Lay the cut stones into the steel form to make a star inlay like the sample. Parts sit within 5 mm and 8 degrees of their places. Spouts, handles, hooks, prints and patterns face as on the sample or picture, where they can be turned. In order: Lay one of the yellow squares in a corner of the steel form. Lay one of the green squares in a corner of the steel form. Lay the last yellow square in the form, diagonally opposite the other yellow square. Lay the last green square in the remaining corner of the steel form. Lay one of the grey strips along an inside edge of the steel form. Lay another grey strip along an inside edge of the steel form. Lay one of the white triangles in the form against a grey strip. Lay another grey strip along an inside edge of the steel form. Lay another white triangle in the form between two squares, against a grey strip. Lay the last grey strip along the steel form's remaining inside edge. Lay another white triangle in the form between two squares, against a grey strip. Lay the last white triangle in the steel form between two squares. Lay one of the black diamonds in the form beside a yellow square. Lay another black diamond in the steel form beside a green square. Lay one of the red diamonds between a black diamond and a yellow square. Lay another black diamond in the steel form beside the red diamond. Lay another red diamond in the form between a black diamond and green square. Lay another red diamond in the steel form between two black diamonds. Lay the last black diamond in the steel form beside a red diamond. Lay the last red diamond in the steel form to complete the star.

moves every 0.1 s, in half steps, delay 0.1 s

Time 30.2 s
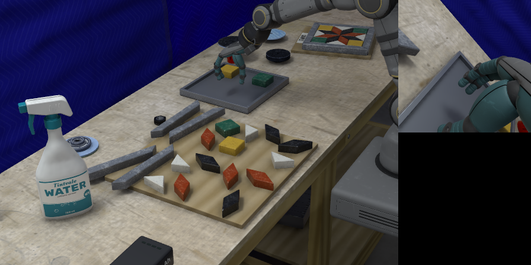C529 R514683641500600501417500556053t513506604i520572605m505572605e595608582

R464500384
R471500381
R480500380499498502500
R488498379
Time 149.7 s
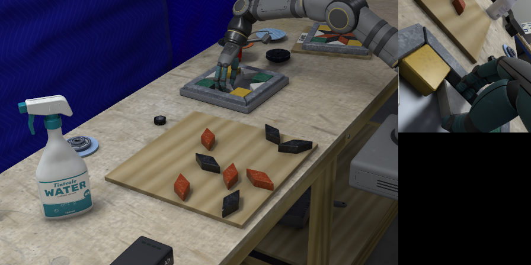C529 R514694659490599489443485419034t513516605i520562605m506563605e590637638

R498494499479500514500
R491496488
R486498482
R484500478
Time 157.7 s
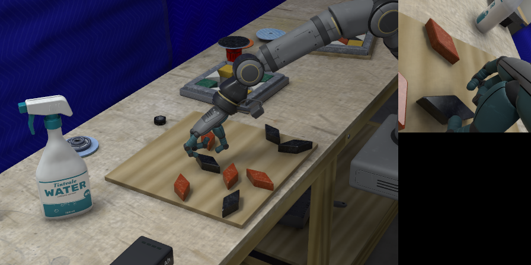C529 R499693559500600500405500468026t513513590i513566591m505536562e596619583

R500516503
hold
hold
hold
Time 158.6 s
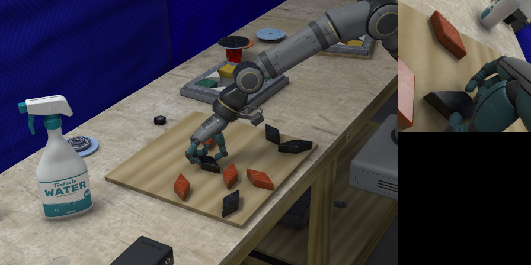C529 R499695559500600500405500469019t514516590i514561591m505536562e595619583

Rt500502500i501495500
Rt500499500i500499500
Rt500503499i500497498m500500499
Rm500500498
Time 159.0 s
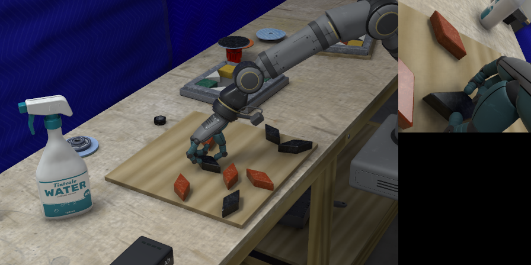C529 R499695559500600500405500469018t514516591i514558592m505536562e595619583

Rt500504499i500496499m500500497
R500494503t500504499i501494499
R500484503t500504499i501493498m500500497
R502474501t500505498i501492497
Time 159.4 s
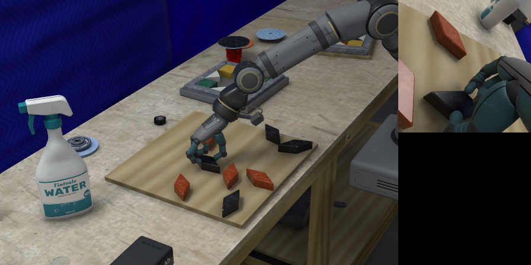C529 R499695559500600500405500469017t514518591i514558592m505536559e595619583

R502464501t500507498i501491497m500500497
R502460511
R504458528498500499500t501508497i502490496m500500497
R508464553498502499500
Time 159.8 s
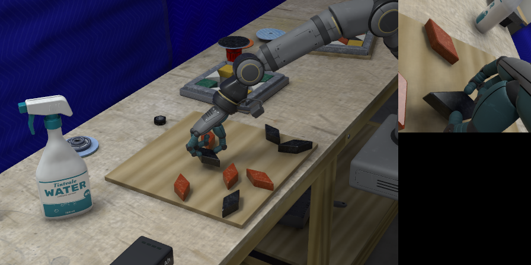C529 R499689560500600500405500468017t514518591i514558592m505537556e597617584

R511472576
R513482597500504500500t500508497m500501499
R513490612500504500500
R516496619498504499500
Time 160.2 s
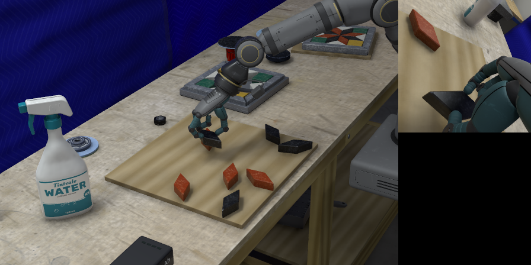C529 R501684577500600500404500470017t515518591i514558592m505537554e600613592

R516498622498504499500e511490538
R518498623498506499500e509494534
R518498623
R517498625500506500500
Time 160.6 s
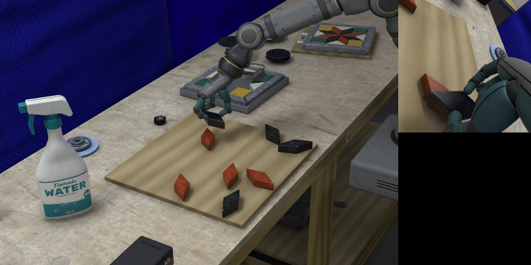C529 R504684597501600499404500473017t515518591i514558592m505537553e602612599

R515500624
R516500622498506499500
R516500622
R518498623500504500500
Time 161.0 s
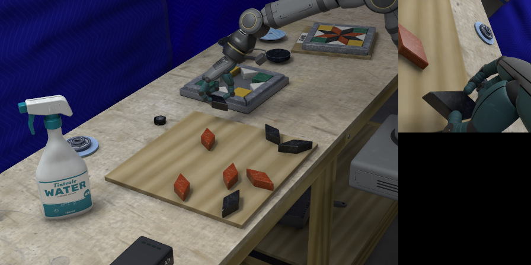C529 R507684620501600498403500476017t515518591i515558592m505537553e601613606

R518498623500504500500
R516498622500506500500
R516500622500506500500
R516502622500506500500
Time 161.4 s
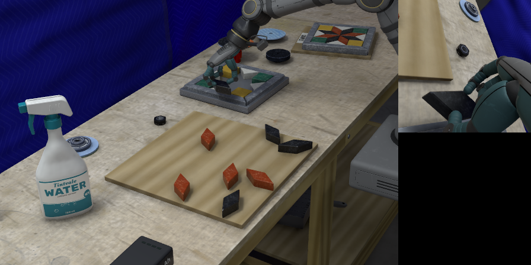C529 R510684643501600498402500479017t515518591i515558592m505537553e599616614

R518508623e473536550
R515514616497504500500
R513520602499504502500
R512518584500504500500
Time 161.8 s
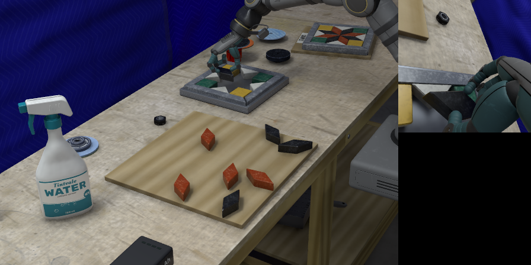C529 R513686665501600497402500482017t515518591i515558592m505537553e594623624

R509514564
R506508542500502500500
hold
R501500506
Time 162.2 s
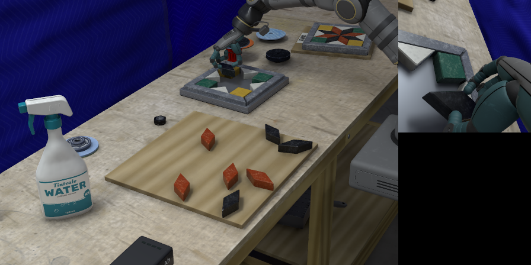C529 R514689676501600497401500483017t515518591i515558592m505537553e593628629

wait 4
R501498498
hold
hold
hold
R500504500
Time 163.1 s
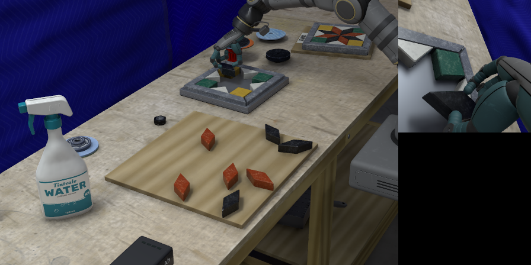C529 R514689676501600497401500483017t515518591i515558592m505537553e593627629

R500510500499498502500
R500514500
R502514501
R500514503
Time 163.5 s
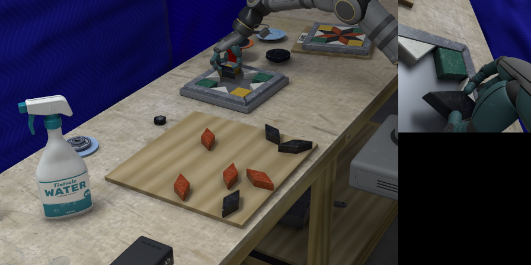C529 R514691676500600496402499482017t515518591i515558592m505537553e592628630

R500516503
R499516504
R499514504
R499508504
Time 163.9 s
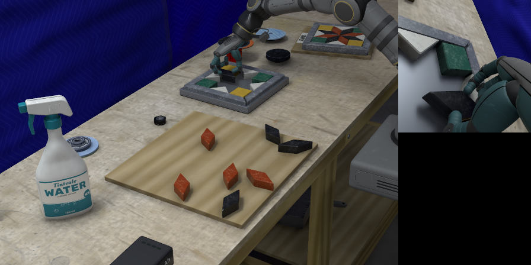C529 R514694676500600496402499483017t515518591i515558592m505537553e592629631

R500502503500502500500
hold
hold
R500500500t499506497i501493497m500500499
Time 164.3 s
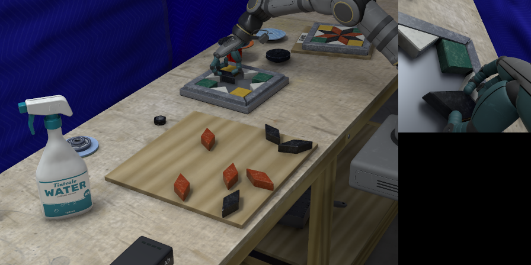C529 R514695677500600496401499483017t515518591i515558592m505537553e592629631

Rt499502499i500497499m500500499
Rt500499500i500501500m500500501
R501496498t500498500i500501500m500500501
R500480483t500497500i500502500
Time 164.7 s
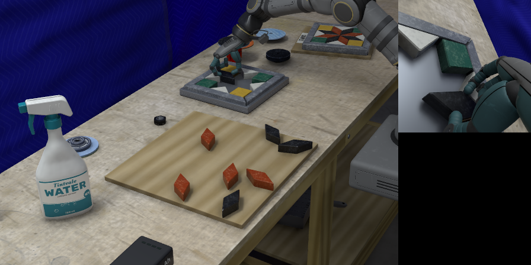C529 R514695676500600496401499483018t514517591i514559592m505537554e592629631

R500466463t499494500i499508500m500499503
R499458434500502500500t499496499i499507499m500499506
R499460412500504500500m500499506
R499472392501506498500m500500505
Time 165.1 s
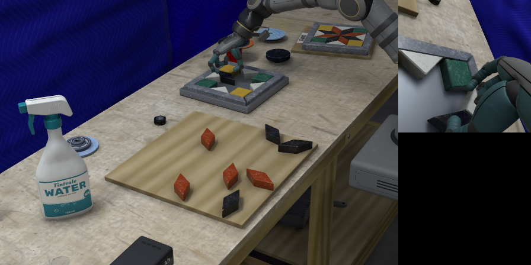C529 R514688666500600496401499485026t513512591i513566592m505536559e595622623

R499486382501506498500
R498496376500506500500m500500502
R499500374500506500500
R499500374500506500500m500500501
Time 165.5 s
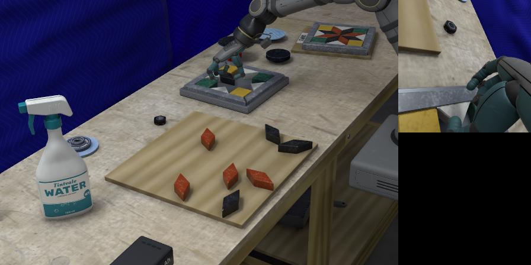C529 R513687643500600497401500489026t513512590i513566591m505536562e602613612

R497498373
R496498375500504500500
R498500376500506500500
R498500376500506500500
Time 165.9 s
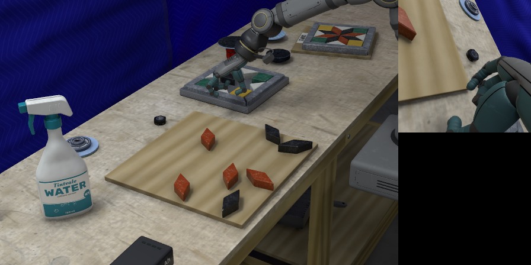C529 R513687619500600498400499492026t513512590i513566591m505536562e608609604

R498500376500506500500
R496498375500506500500e510496453
R498498376500506500500
R498498376501506498500
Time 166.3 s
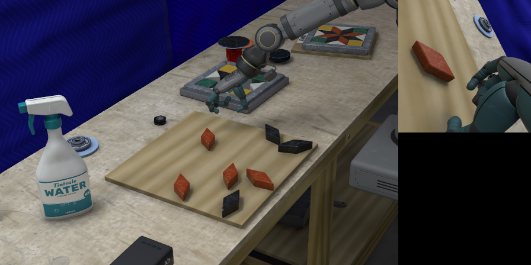C529 R512687595500600498400500496026t513512590i513566591m505536562e610608595

R498500376500506500500
R496500375500506500500
R496498375500506500500
R496498375500506500500
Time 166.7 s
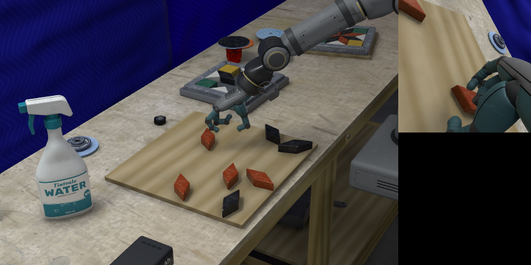C529 R512687572500600499400500500026t513512590i513566591m505536562e610610585

R499500374500506500500
R499500374500506500500
R498500376500506500500e495536426
R497502378500506500500
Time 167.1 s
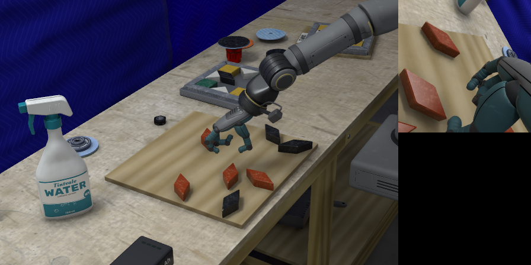C529 R511687548500600500400500504026t513512590i513566591m505536562e609616573

R498506379500506500500
R498510389499506502500
R499512404499504502500
R498510426
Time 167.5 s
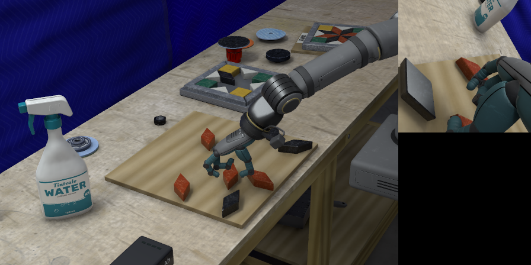C529 R511688526500600500400500507026t513512590i513566591m505536562e606625561

R500508447500502500500
R499504472
hold
hold
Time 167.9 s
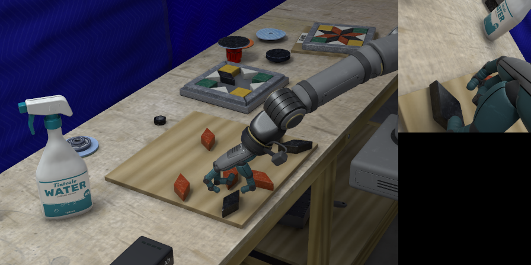C529 R511690519500600500400500508026t513512590i513566591m505536562e605629557

hold
R500498503
hold
R499498504
hold
R499498504
hold
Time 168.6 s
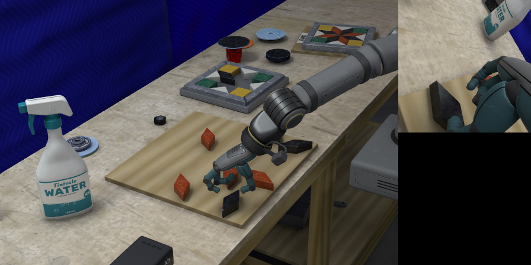C529 R510690519500600500400500508026t513512590i513566591m505536562e605629558

hold
R500512503
R500524503
R502530501
R502526501
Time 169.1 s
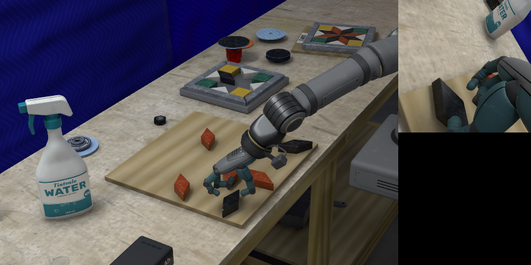C529 R511693519500600500400500508026t513512590i513566591m505536562e605630557

R500516503
hold
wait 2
Rt500504500i500495500
hold
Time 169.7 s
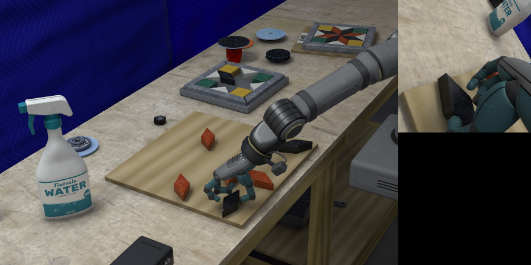C529 R511695519500600500400500508026t513512590i513566591m505536562e604630557

Ri501495500
Rt501502500i501495500
Rt501502500i501495500
Ri500495500
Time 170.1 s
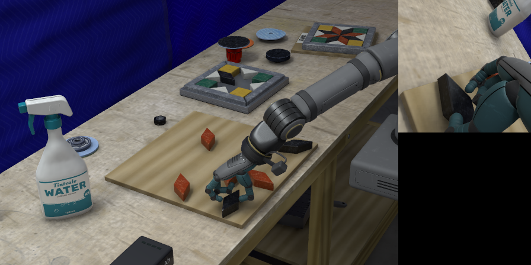C529 R511695519500600500400500508018t514517590i514559591m505536562e604630557

Rt500501500i500495500
Rt500502499i500498499
Rt500505499i501496498m500500498
Rt500508497i501493496m500500497
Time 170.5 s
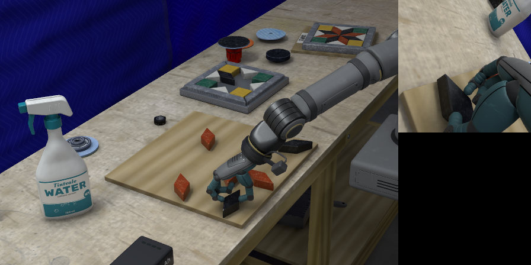C529 R511695519500600500400500508017t514517591i514558592m505536562e604630557

Rt500507498
Rt500508497i501490496m500500497
R500494503i502490496m500500497
R500486503
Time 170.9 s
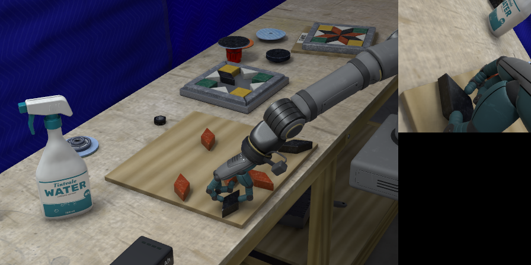C529 R511695519500600500400500508017t514518591i514558592m505536558e604630557

R500474503m500500497
R499464502
R499458512500502500500
R500458530500504500500m500500498
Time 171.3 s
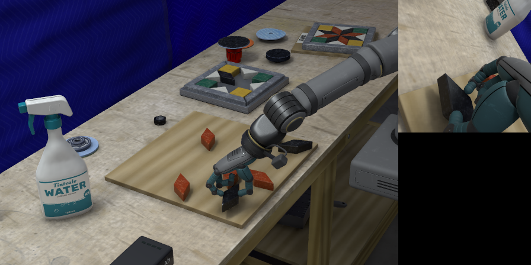C529 R511690520500600500400500509017t514518591i515558592m505536555e605629558

R500464553500506500500
R501472578500510500500
R501482598498512499500m500501499
R501490616497514500500
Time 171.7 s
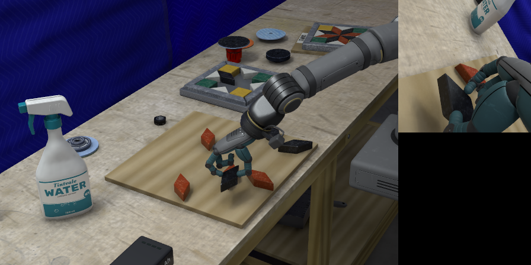C529 R511684532500600500401500514017t514518591i515558592m505537554e608622563

R501496623500514500500
R501498626500514500500
R501498626500514500500
R501498626500514500500
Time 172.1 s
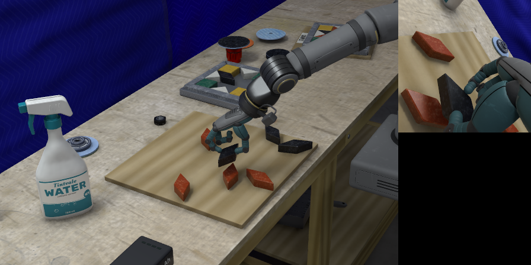C529 R511684558500600499403500524017t514518591i515558592m505537553e610615572

R501498626500514500500
R501498626500514500500
R501498626500514500500
R501498626500514500500e499490532
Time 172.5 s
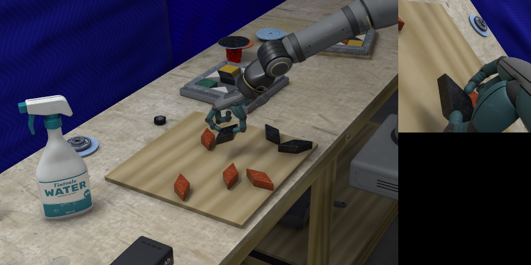C529 R511684578499600499405500532017t514518591i515558592m505537553e611611580

R501498626498514499500
R502500624498516499500
R501498626499516502500
R501498626500514500500
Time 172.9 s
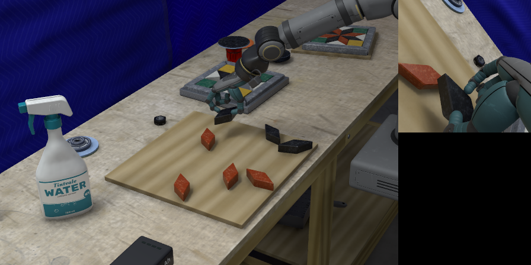C529 R511684602499600498409500541017t514518591i515558592m505537553e610610586

R503498627500514500500
R502498624500514500500
R502500624499514502500
R501500626499514502500
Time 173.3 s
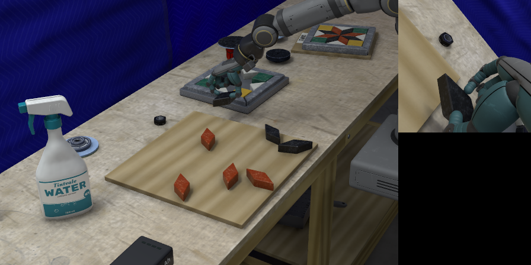C529 R511684625499600497413500549017t514518591i515558592m505537553e606610593

R501502626500514500500
R501506626500514500500
R501514618502514501500
R503518607500512503500
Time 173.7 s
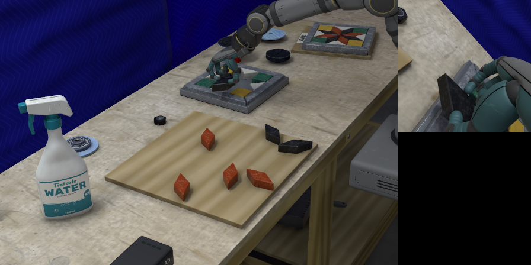C529 R511685648499600497417500556017t514518591i515558592m505537553e600613600

R503518587499510502500
R503514567500508500500
R500510543500506500500
R500504520
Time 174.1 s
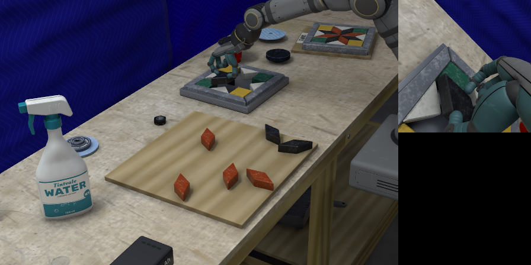C529 R512689662498600497421500561017t514518591i515558592m505537553e595616606

hold
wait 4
R501498498
hold
hold
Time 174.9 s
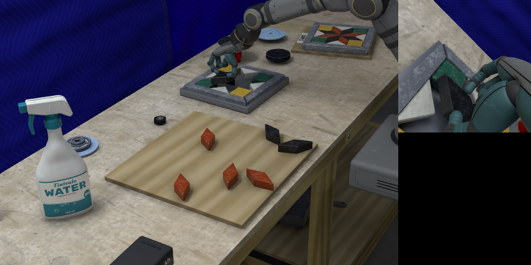C529 R512689662498600497421500561017t514518591i515558592m505537553e595616606

hold
R502504501501500498500
R502510501504500498500
R502514501
R502514501501498498500
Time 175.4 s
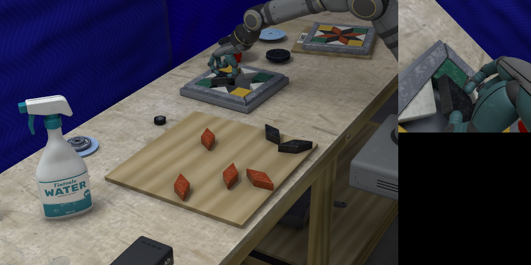C529 R512690662499600499421500561017t514518591i515558592m505537553e595617605

R499516502
R496516502500494500500
R494516501500494500500
R494514501500492500500
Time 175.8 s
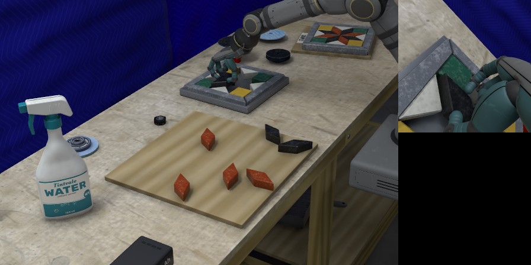C529 R511693662499600499419500559017t514518591i515558592m505537553e594618607

hold
hold
hold
R500500500t500506498i501492497
Rt500502499i500497499
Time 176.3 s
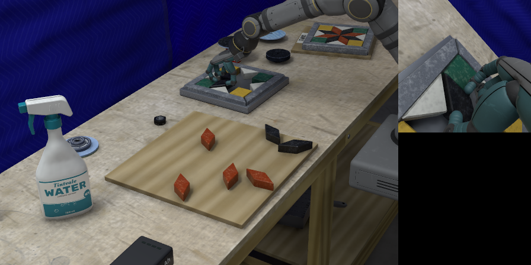C529 R511695662499600499418500557017t514518591i515558592m505537553e593618608

Rt500499500i500501500
R501496498t500498500i500502500
R499482484500498500500t500497500i500503500
R496466462500496500500t499494500i499507500m500499504
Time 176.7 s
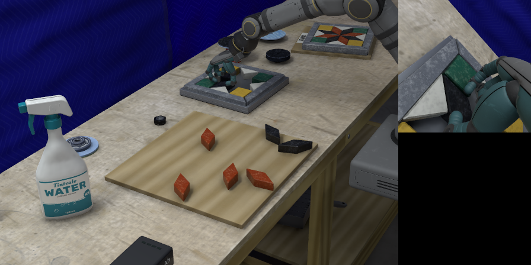C529 R510694661499600499418500557019t514517591i514560592m505537553e594618607

R492458434500494500500t499496500m500499506
R487460413500492500500m500499506
R483474392500488500500m500500505e518488449
R481488381500488500500
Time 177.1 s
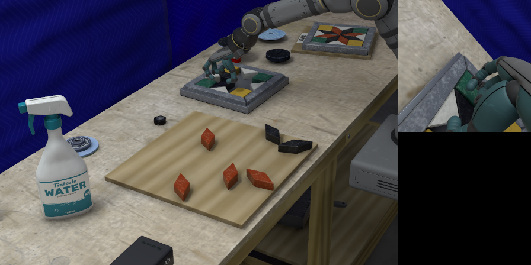C529 R509687648499600499415500553026t513513591i514566592m505536559e598615600

R481496376500488500500m500500502
R482498374500488500500
R482498374500486500500m500500501
R483500375501486498500
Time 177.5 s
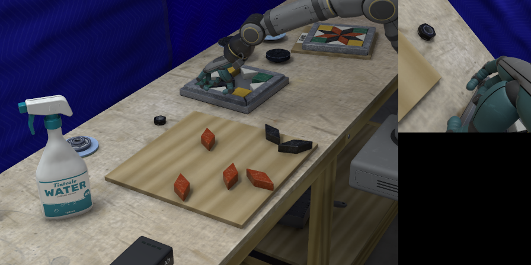C529 R505686625499600499411500546026t513512591i513566592m505536562e600614590

R482504377501488498500
R481508378500488500500
R484510388500488500500
R486512402498490499500
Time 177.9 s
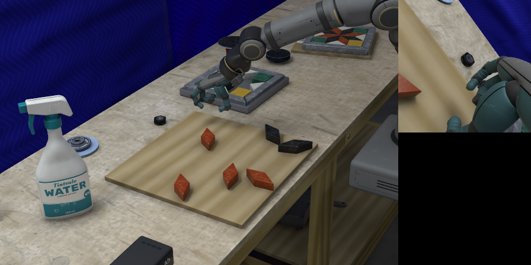C529 R501687601500600500408500539026t513512591i513566592m505536562e600616582

R489510424498492499500
R492508447500494500500
R496504472
hold
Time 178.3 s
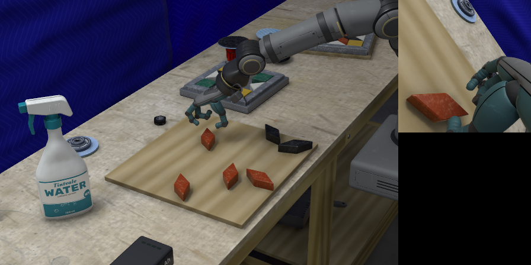C529 R500689587500600500406500534026t513512591i513566592m505536562e600618578

hold
hold
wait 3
R499498504
hold
